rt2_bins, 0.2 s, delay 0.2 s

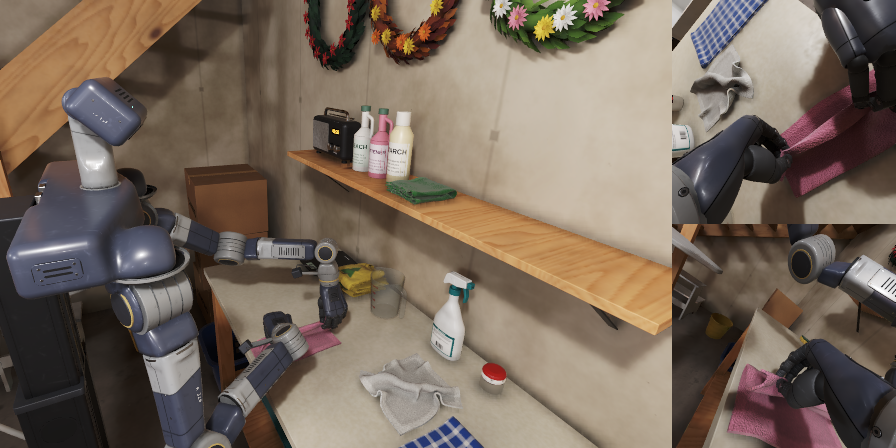R 377 44 65, 8 46 -89, 16 87 46, 0, tips 15 46 121, 21 60 125, 4 58 126, -12 53 121, -28 55 109. L 552 42 66, 1 42 -91, 2 91 42, 0, tips 17 -46 122, 19 -61 126, 3 -55 124, -12 -52 122, -28 -54 109. Base. Camera 59 -837 794, 48 80 -37, 86 -50 3

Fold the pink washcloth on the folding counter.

0 128 122 121 134 127 128 255 128 128 128 128 128 128 128 128 128 128 128 128 128 128 128 128 121 121 133 128 128 255 128 128 128 128 128 128 128 128 128 128 128 128 128 128 128 128 128 128
